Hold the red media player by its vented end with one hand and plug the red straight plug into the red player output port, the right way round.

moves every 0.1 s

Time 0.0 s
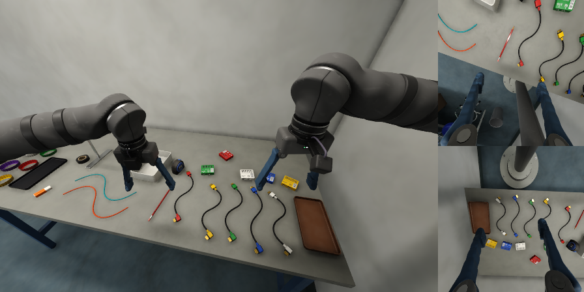C537 R541585318500600500400500498124e621534298 L442606333500600500600500502124e369546293

R500500500500500500460
R499500501500500500460 L501500502500499499500
R498501502500500500460 L504500505499496498500
R496503504501499500460 L508501511499492496500
R493506506502499501460 L514501518498486494500
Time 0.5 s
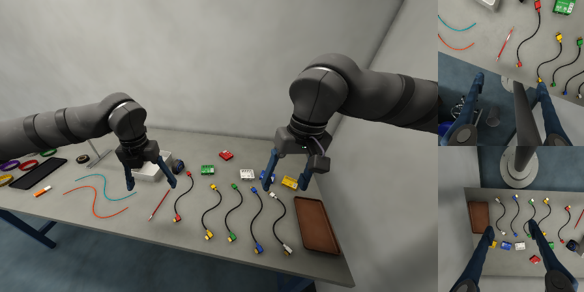C537 R541585318500600500400500498078e621534298 L443606335503600499600498507124e369547293

R491508508502498501463 L519502525497482492500
R489508510503498501500 L522502529496479490500
R488509511502498501500 L523502531496478489500
R488509511503498501500 L523502532497477489500
R488509511503498501500 L523502532497477489500
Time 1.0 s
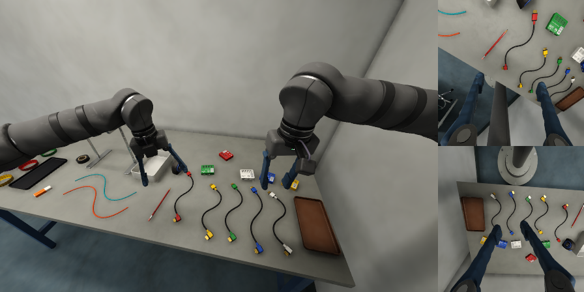C537 R536589322499600503400499495046e618536301 L452606346516599497592486535124e374552299

R488509511503497501500 L524502532497476489500
R488509511503497501500 L524502532497476488500
R488509511 L524502532497476489500
R488509511503498501500 L523502532497477489500
R488509511503498501500 L523502533497477489500
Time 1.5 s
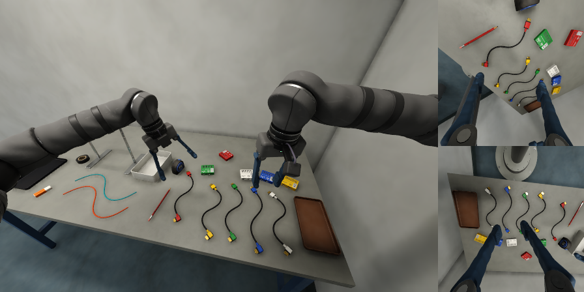C537 R531592326498600507400498492046e614537304 L461607359531595499573476564124e379558303

R488509510503498501500 L523502533497477488500
R488509511503498501500 L523502533497477488500
R488509511503498501500 L524504533497477489500
R488509511503498501500 L523506533497476489500
R488509511503497501500 L524509533497476489500
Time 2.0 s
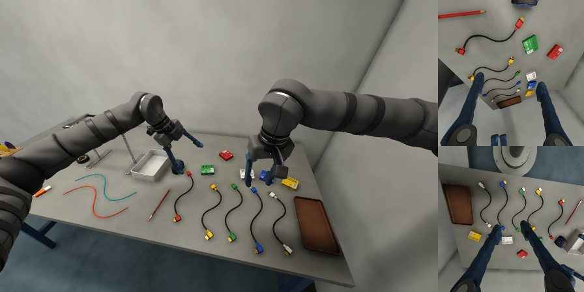C537 R527596331496599511401497489046e611539307 L470609372544589507546471584124e385565307

R488509511 L523511533497476489500
R488509511503497501500 L523514533497477489500
R489509511 L523516533497477489500
R488509511503498501500 L523520533497477488500
R488509511503498501500 L523522533497476488500e519532503
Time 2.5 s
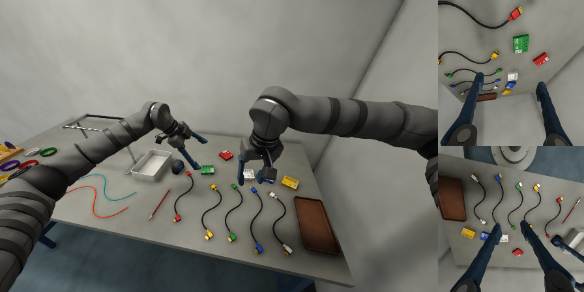C537 R522599335495599514401497486046e607541310 L479615385553583518512472595124e392574310

R488509510503498501500 L522524533497476489500e521533502
R488509511503497501500 L523526533497476489500
R488509511503497501500 L522527533497476489500
R488509511 L522527534497476489500
R488509511503498501500 L522527533497476489500
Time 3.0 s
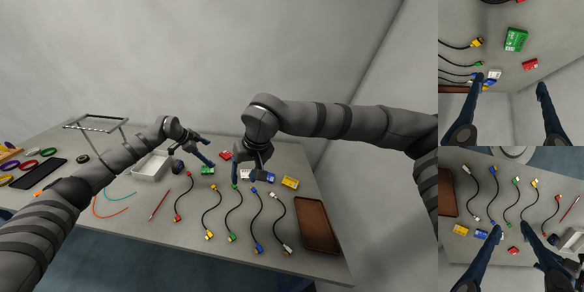C537 R517603339493598517402497482046e604543313 L488625398557576531477478595124e401586311

R488509511503498501500 L523527533497477489500
R488509510503498501500 L522527533497476489500
R488509511503498501500 L522527533497476489500
R488509511503498501500 L522528533497476490500
R488509511503497501500 L522527534498476490500
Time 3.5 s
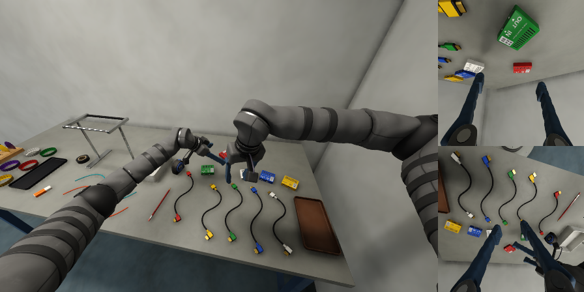C537 R512606344492598520402496479046e600545315 L497635411556569546446489583124e413595311

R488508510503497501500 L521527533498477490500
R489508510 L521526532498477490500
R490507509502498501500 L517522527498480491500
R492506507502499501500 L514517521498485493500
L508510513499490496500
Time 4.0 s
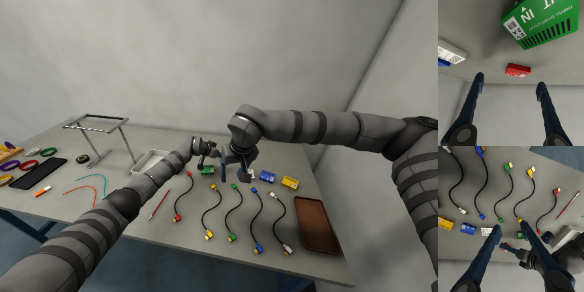C537 R508609347490597523403496477046e597547317 L504644422550565557425500566124e429600312

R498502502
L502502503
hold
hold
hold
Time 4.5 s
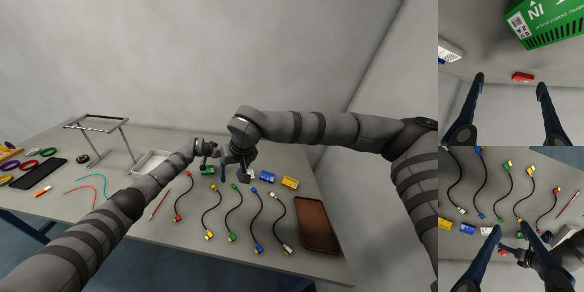C537 R508610348490597524403496477046e597547317 L505645423549564559423500564124e432600312

R501501502499502501540 L498499499501501502460
R502502505498504503540 L496499497501503504460
R504505511497509506540 L493499494501506507460
R506507515496514509540 L490498491500510510500
R508509519495518511540e515525494 L488498489500512513460
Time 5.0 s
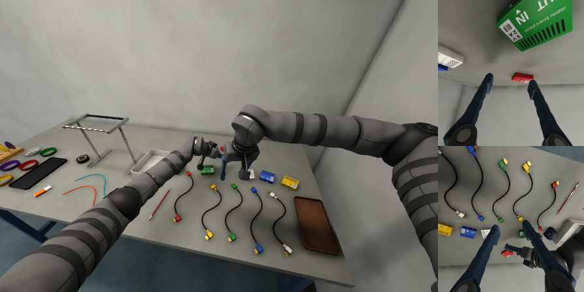C537 R509611351486597521402489487067e599550316 L503645421548568556428494569081e430599312

R508510521494520513537 L485496488500513515461
R509510522493521513500 L484497488501514516500
R509511523493521513500 L484497487501514516500
R510510523493521513500 L484497488501514516500
R510511523494521513500 L484497487500514516500
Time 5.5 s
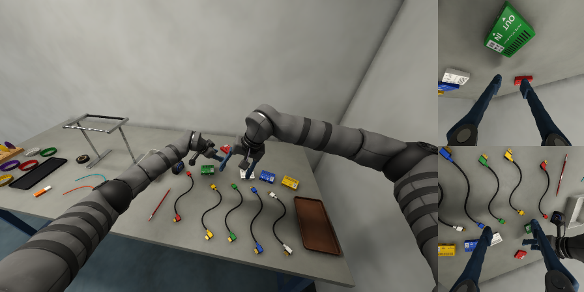C537 R513615360475595518405472517092e604560313 L496644416542576549445479580045e424594314

R510511523494521513500 L484496488500514516500
R509511523494522513500 L484497487500514516500
R509510523494522514500 L484496487500514516500
R509510523493522514500 L484497487501514516500
R510510523493521514500 L484496488501514516500
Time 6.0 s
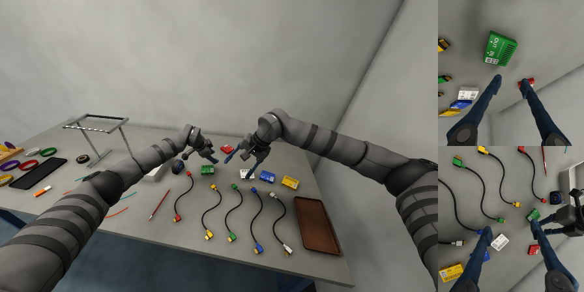C537 R517619369463591518421459546092e608569310 L490642411533584543467468589045e419587316

R510510524493521513500 L484497488500514516500
R509511523494521513500 L483496488500514516500
R509511523494521513500 L484497488500514516500
R509511523494521513500 L484497488501514516500e494487502
R509510524494521513500 L484498488501513516500
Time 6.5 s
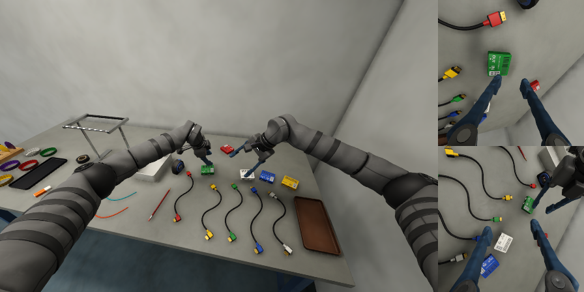C537 R520623378453585522446452569092e610577306 L484641407522589539492462592045e416580318

R508511525494521513500 L484499488500513516500
R507511526494522513500 L485500489500513516500
R505512527493522513500 L486500490500514516500
R503512527493522513500 L486501490501514516500
R502512528493521513500 L485501491501514516500
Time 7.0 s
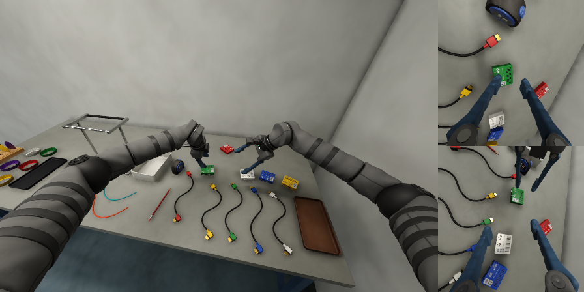C537 R522628388446579529477453586092e610585304 L478641402509592537517462591045e414575319

R500513529494521513500 L486503491501514516500
R499513530494521513500e486524498 L486503492501514516500
R498513531494522513500e484524499 L487504491500514516500
R496514531494522513500e482523500 L486503492501513516500
R496514532494522513500 L487504492500513516500
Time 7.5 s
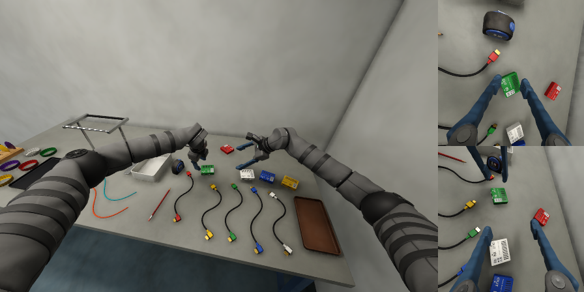C537 R522633400442572538511461591092e604593304 L473642399496592538542467584045e413571319

R495514532494522513500 L487504491501513516500
R496514532494522513500 L487504492501514516500
R496514532494522513500 L487504491501514516500
R495515531494521513500 L486503492501514516500
R495515532494521513500 L487503492501514516500
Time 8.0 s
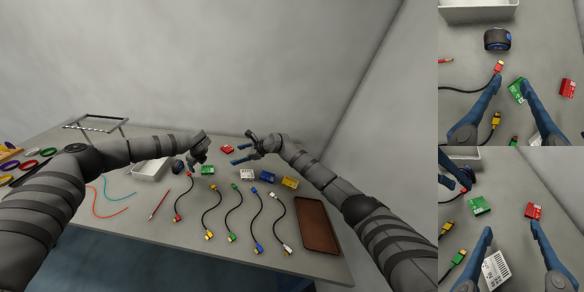C537 R520639413442566549543474586092e595599306 L467644396484589542563477574045e413566320

R496514532494522513500 L487504492501513516500e504482503
R496514532494522513500 L487503492501513516500
R496514531494522513500 L487504492500513516500
R496514531494521513500 L487503492500513516500
R496513529494520512500 L488503493500512515500
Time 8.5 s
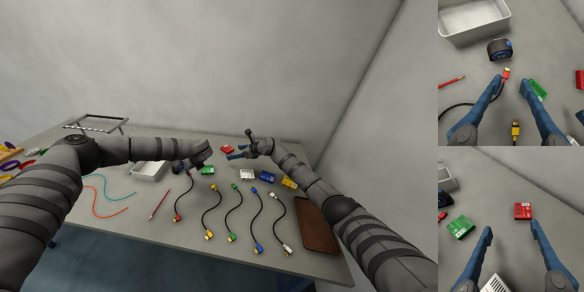C537 R518644425446561559569492572092e584603308 L462645393473584547579492560045e414561321

R497510524495516509500 L491502494501510512500
R497507517497512506500 L493502496500507509500
R499504510 L496501498500504505500
R499502505500504502500
R500501502500502501500 L500500499500501501500
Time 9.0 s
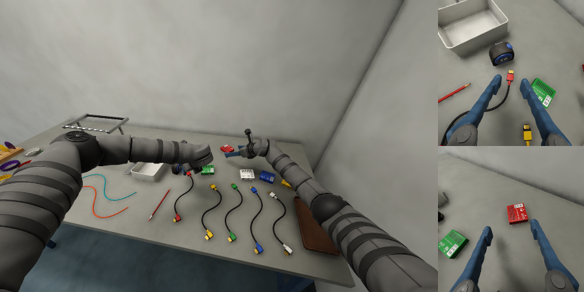C537 R518647431450559563579500562092e577604310 L460646391469581549584500554045e415558321

hold
R500500500
hold
R500500502500501500500 L499501501
R499501505501503501500 L498504502
R497503511503507502500 L496509505
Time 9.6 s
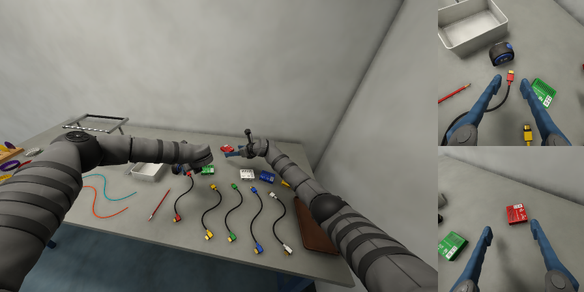C537 R517647432451558565580500560092e576604310 L460646392469581550584500554045e415558321

R496506519506512503500 L494515509500501500500
R495510524507516504500 L493519511
R494511527508517504500 L492521512
R493512525507515504500 L493520510
R493513520 L495516507
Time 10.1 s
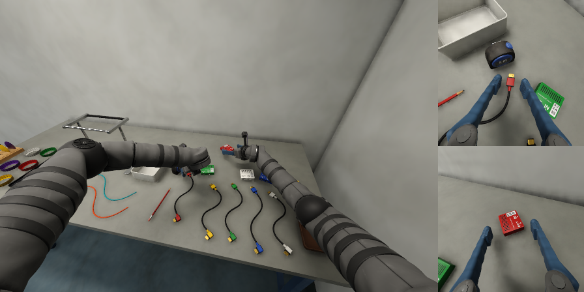C537 R515651441462550578590500544092e566606311 L457653396469581550585500553045e415563321

R494513516 L497513504
R495512512 L499511502
R497510510 L499508502e503501501
R498509506500501499500 L500506501e504497501
R499505504 L500504501e503495501
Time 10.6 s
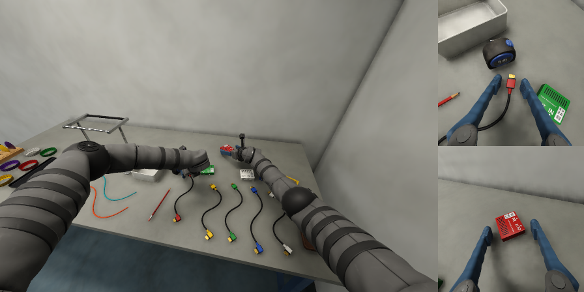C537 R513655445464549579591500542092e555601314 L456657397469581550585500553045e416565321

hold
R499501502500501500500
hold
R500501501500500500460 L500503500500500500490
R501501500500500500460 L500503500500500500490
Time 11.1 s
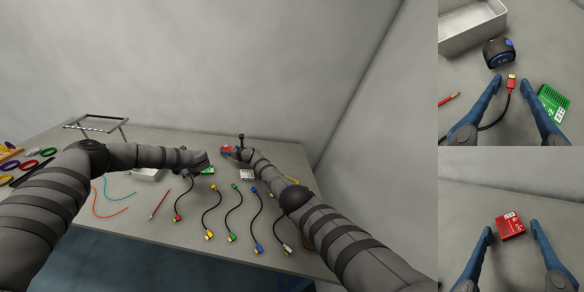C537 R513655445464549580591500541092e553599315 L456657397469581550585500553045e417564321

R501501500500500500460 L500503500500500500490
hold
R500501500500500500460 L500503500500500500464
R500501500500500500490
R500501500500500500490 L500502501
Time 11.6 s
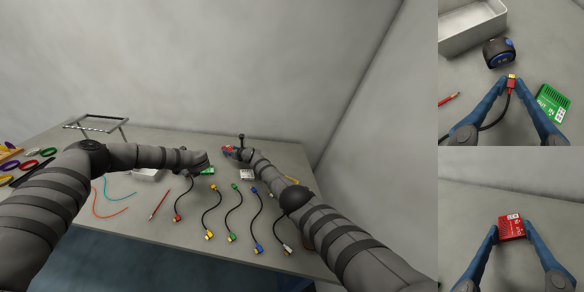C537 R513655445464548580591500541059e553599315 L456657397469581550585500553018e417565321

R500500500500500500490
R500500500500500500490
hold
hold
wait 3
R501496498
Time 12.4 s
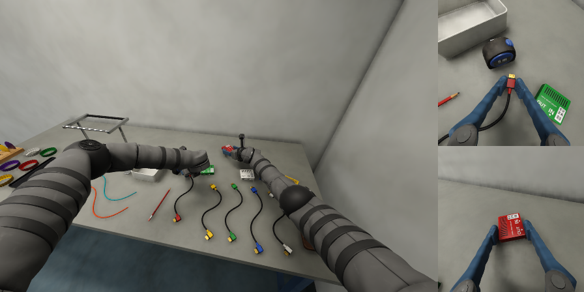C537 R513655445464549580591500541059e554599315 L456657397469581550585500553018e417565321

R502493494
R502489486500496500500
R502488479500492500500
R500491470500486500500
R499495465500480500500
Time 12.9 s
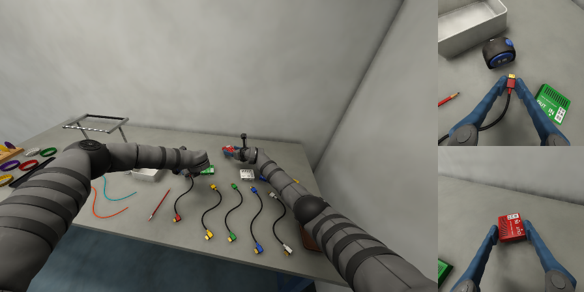C537 R514652439458549577588499548059e565606311 L456657397469581550585500553018e417565321

R498498461500476501500
R498499460500474501500
R497499459500473501500
R497499460500473501500
R497498461500473501500
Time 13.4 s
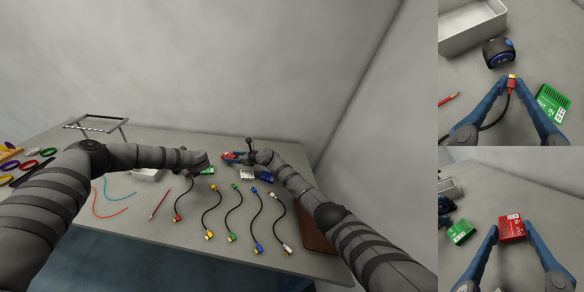C537 R513652423435549558567500574059e579609306 L456657397469581550585500553018e417565321

R498498462500474501500
R499500467500477501500
R500502474500482501500
R500506484500488501500
R500508491
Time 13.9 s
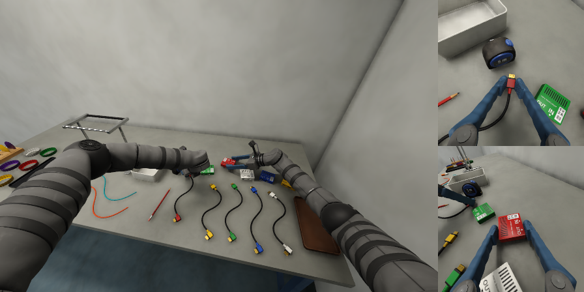C537 R513653412422549540546500589059e583608306 L457657397469581550585500553018e417565321

R499509497
R499507499500499500527
hold
R500502500
hold
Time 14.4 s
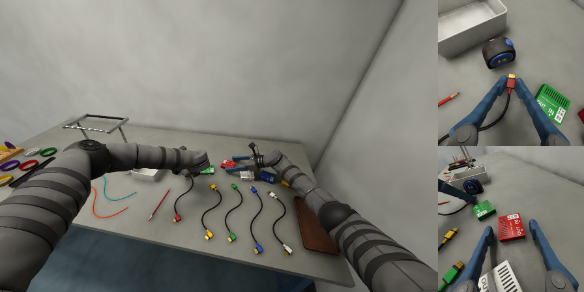C537 R513655411422549538544500590086e582608306 L457657397469581550585500553018e417565321

R500500500
R502496500
R503490499
R506480498500501500500
R507473496499502500512
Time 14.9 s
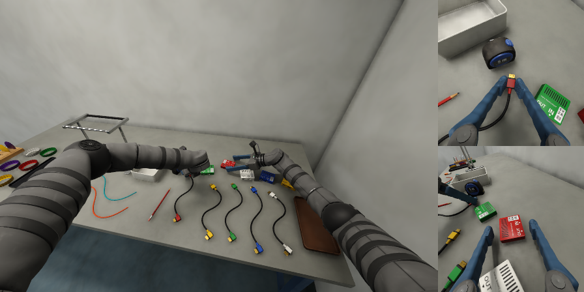C537 R514652411422549539545500589086e584607306 L457657397469581550585500553018e417565321

R506474496496507499500
R502480497493512498500
R499489497491517497500
R497495498490520496500
R495498498489522496500e509499496
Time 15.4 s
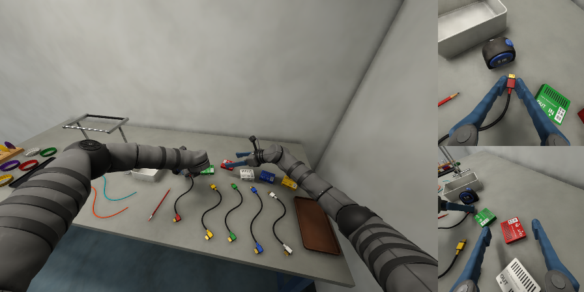C537 R515646410432556547561506579098e593606303 L457657397469581550585500553018e417565321

R495499498488523496500
R495499499488524496500
R496499499488524496500
R496499499488525496500
R495499498488525496500
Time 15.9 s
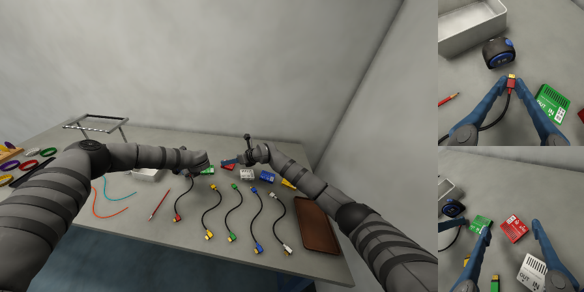C537 R513645409452568556583514554098e592605304 L457657397469581550585500553018e417565321

R495499498488525495500
R495499498488524495500e483482519
R496500498488524495500e484472523
R496500498488524495500e484464526
R497500497488524495500e480460527
